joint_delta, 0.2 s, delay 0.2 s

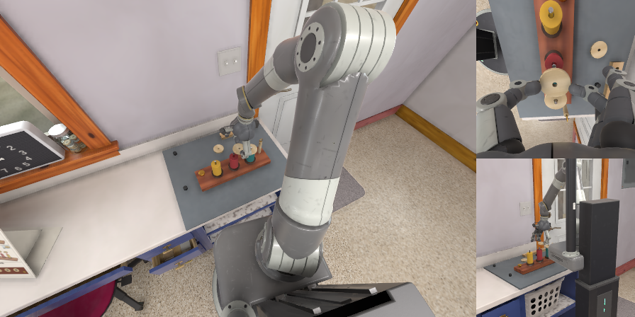R joints 27 25 26 119 -18 45 -16, 524 -4 972, 1 12 -99, 100 10 2, 48, tips 0 -38 160, 30 95 176, 0 33 160, -30 96 176. Torso joints 804. Base. Head -15 56. Camera 9 138 1662, 55 -14 -82, -25 -97 0

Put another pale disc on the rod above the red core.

R491500497503497496510485t500507497i500500500m500491497r500500500 E501500
